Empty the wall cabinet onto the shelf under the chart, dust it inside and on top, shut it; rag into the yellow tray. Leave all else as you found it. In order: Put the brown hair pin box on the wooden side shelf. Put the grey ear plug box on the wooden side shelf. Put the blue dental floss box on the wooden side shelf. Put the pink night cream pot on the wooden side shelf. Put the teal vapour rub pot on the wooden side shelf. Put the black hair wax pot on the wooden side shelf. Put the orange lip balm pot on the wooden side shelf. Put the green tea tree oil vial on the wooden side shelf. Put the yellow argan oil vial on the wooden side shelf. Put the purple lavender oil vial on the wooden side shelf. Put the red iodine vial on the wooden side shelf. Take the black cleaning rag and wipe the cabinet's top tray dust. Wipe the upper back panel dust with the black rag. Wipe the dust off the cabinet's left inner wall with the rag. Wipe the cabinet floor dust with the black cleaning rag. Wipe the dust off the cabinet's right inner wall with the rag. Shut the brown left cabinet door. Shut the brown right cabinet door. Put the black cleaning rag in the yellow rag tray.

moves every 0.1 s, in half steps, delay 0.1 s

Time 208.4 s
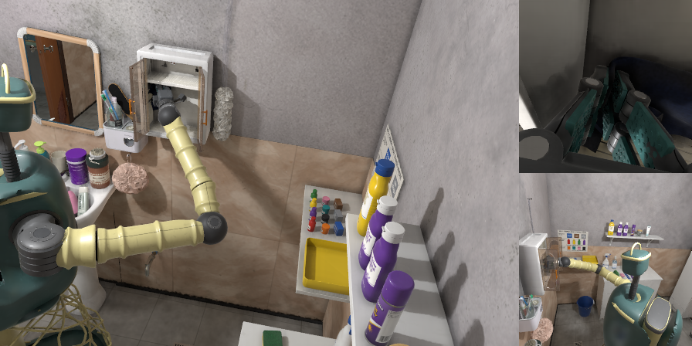C533 R409673671469485594495599514007e478739525

R476496506
R484498501
R493498500
R494498502502500499500
hold
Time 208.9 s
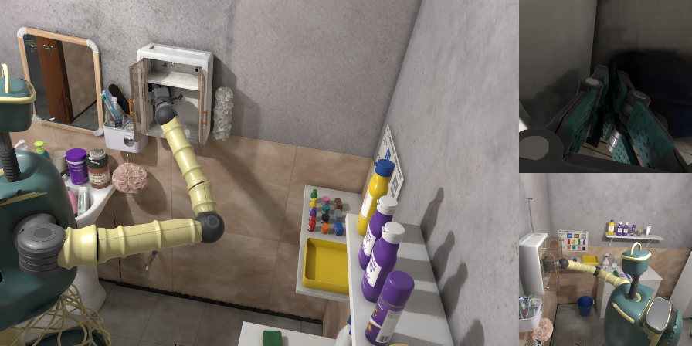C533 R405672673468481593493598517007e476742530

hold
R496498501
hold
hold
hold
R493498493500494500500
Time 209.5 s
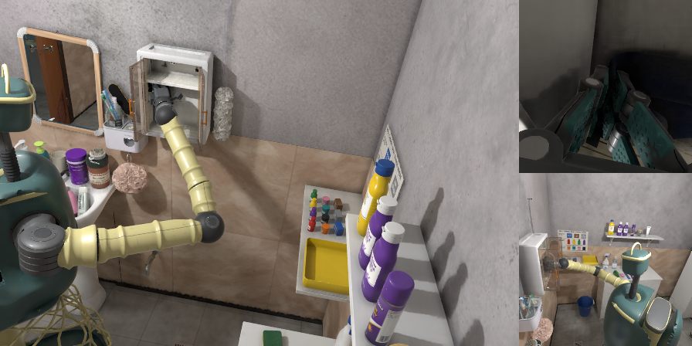C533 R405672673468481593494598518007e476743530

R491500482500490500500
R490502473500486500500
R490506471499484498500
R493520478489488495500
R493536490483494492500e515422457
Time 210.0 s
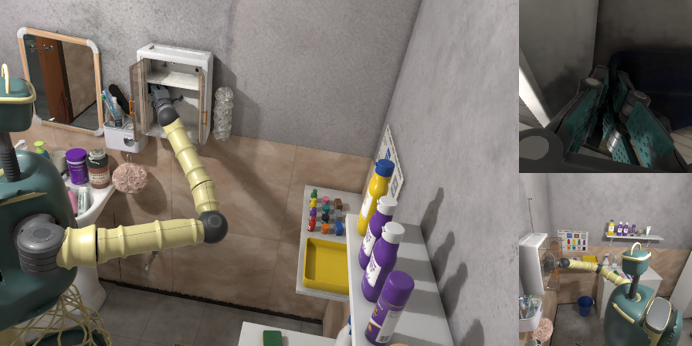C533 R404672668460482590493598517007e480735522

R494546499479498490500
R496550505478500488500
R496536512482504490500
R497518521489510495500
R499508524494512499500
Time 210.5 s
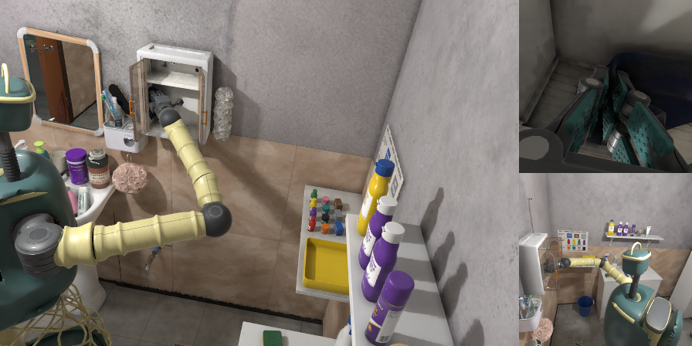C533 R404683668459499591500600501007e482720514

R500502522497510499500
R496498501499500498500
R492498481500490500500
R494490476504488502500
R494478480509490503500
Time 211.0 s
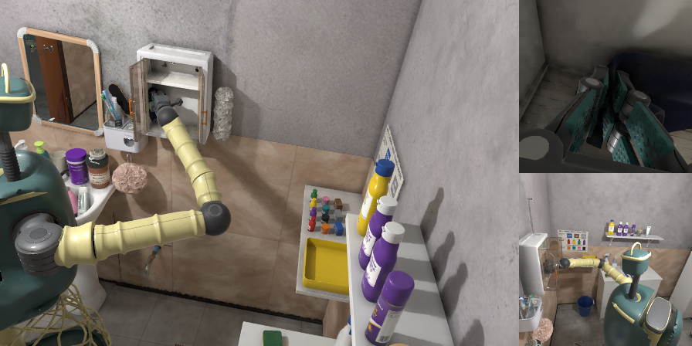C533 R404684669461501592500600499007e481721516

R495462492514494507500
R494450499521498510500
R495452503521500510500
R498462508517502508500
R498476523511510505500
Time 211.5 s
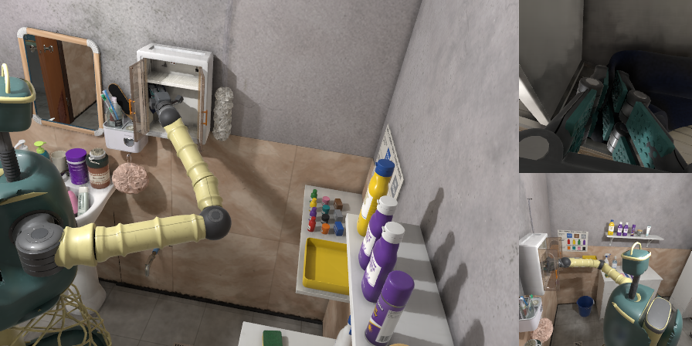C533 R404675667458486590494599512007e481727517

R500492533504516502500
R501508531497514499500
R498522518491508497500
R498540504484504494500
R498552501477502491500
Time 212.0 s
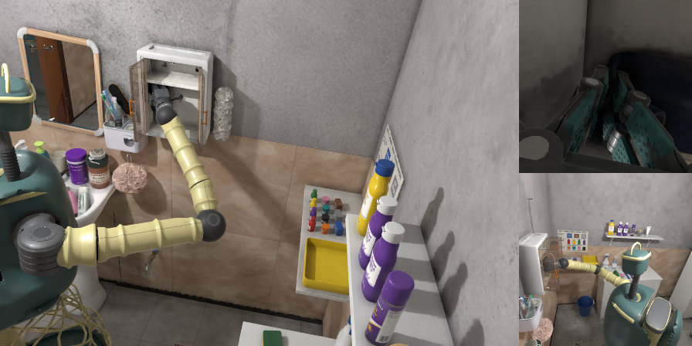C533 R405674673467486593495599513007e477738527

R504546502478500493500
R507532500484500494500
R518526498
R527526497
R519544500
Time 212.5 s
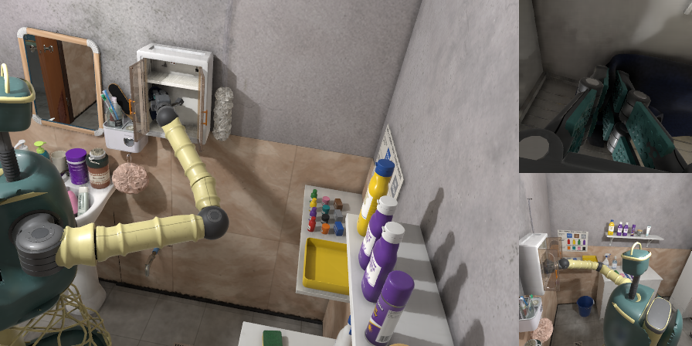C533 R407685672467501594500600499007e480730521

R504562499500498500500
R492556503
R485542503501500502500
R476522504
R474508505
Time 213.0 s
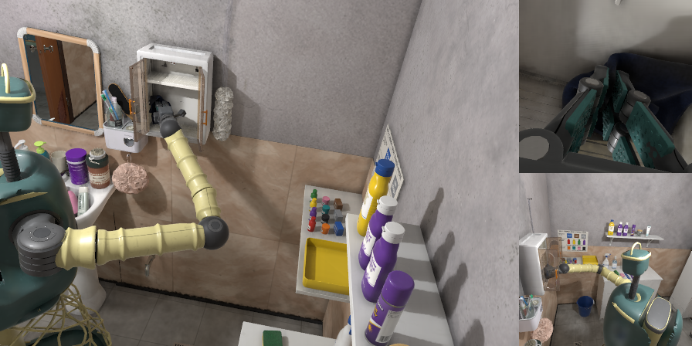C533 R408698672466500594500600500007e480741519

R483502504
R493500500
hold
hold
hold
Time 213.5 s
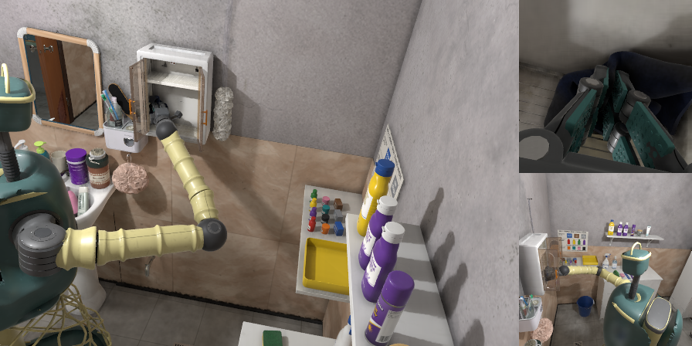C533 R405699673466500594499600500007e479744522

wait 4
R496500493499496498500
R493500483499490498500
R492502474499486498500
R493508471497486499500
R494526480491490497500
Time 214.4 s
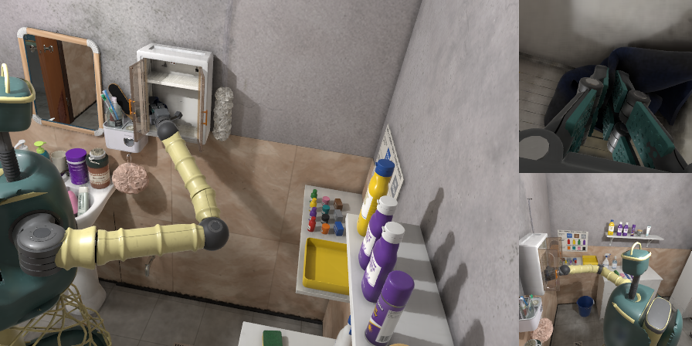C533 R404699669461500592500600500007e481739517

R497546492483496492500
R497554499478498488500
R498554504478500488500
R500538514484506494500
R502518525491512497500
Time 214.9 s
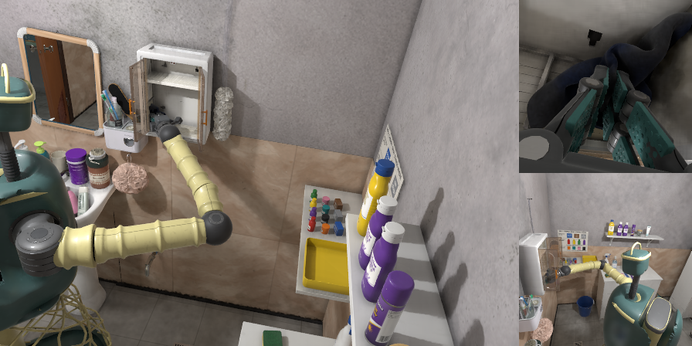C533 R403710667458515589506599487007e483726512

R502506525496512498500
R498500516499508498500
R498500494500498500500
R497498478500488500500
R497488478504488502500
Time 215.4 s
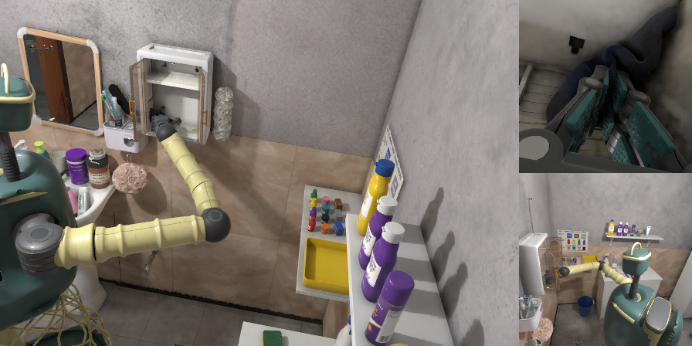C533 R404713670464519591507598483007e482728515

R496472486508492504500
R496452493516496506500
R499440498521498510500
R501450504518502510500
R500466512513506506500
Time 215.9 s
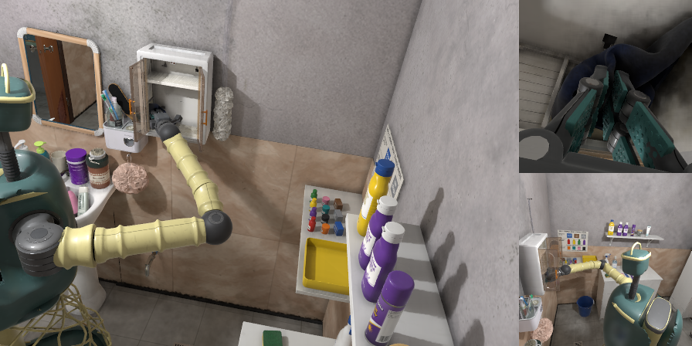C533 R403703667457507590503600494007e483727512

R502484525507512503500
R502500532501516502500
R502518525494512499500
R502536513489506495500
R501552504483504492500
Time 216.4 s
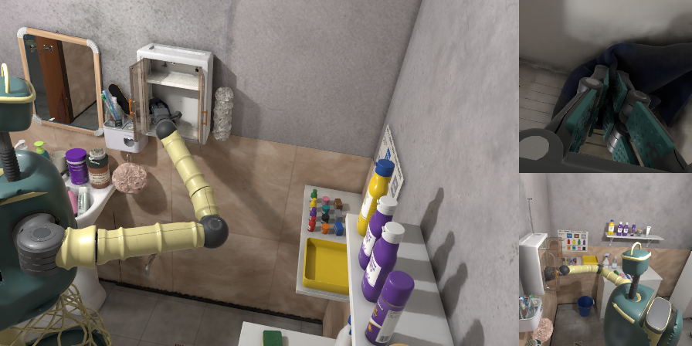C533 R404701672465503594501600497007e480739520

R501556502478502493500
R506540498482502495500
R514514493488502496500
R531488485491506497500
R543472479495508496500
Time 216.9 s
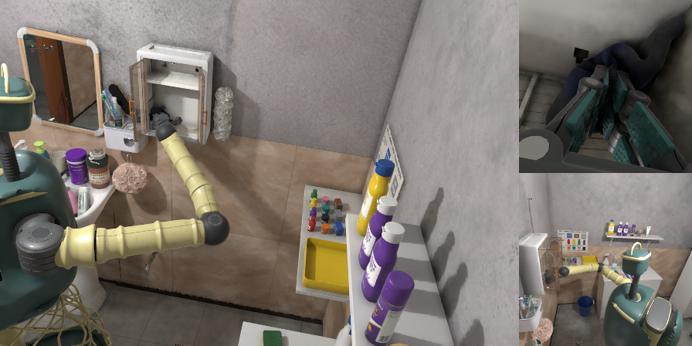C533 R406711672468518593506598483007e481733518

R539472479499504484500
R525480486501498473500
R509488496502494470500
R501496502502490470500
R501500502501490468500e497454495
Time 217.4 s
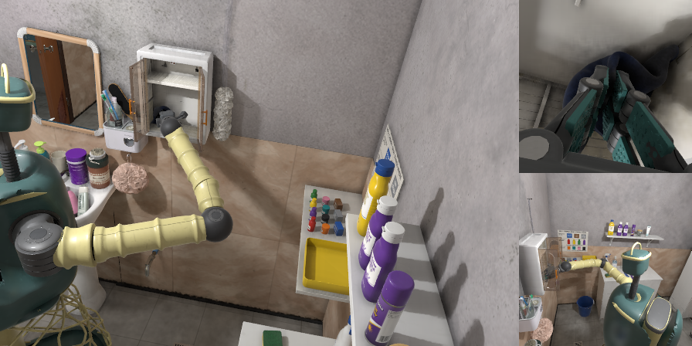C533 R414705668473523593521596483007e483721511

R500498500503490465500
R498498501503488465500
R498496501502488463500
R498498501502488463500
R498500501503488465500
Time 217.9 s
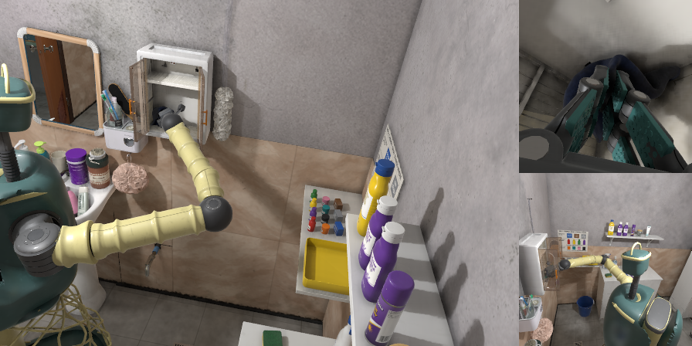C533 R414705668472530591552585489007e482709509

R501498502503488465500e496478501
R501498502505490463500
R498498501503490465500
R498498501502488463500
R498498501503488465500
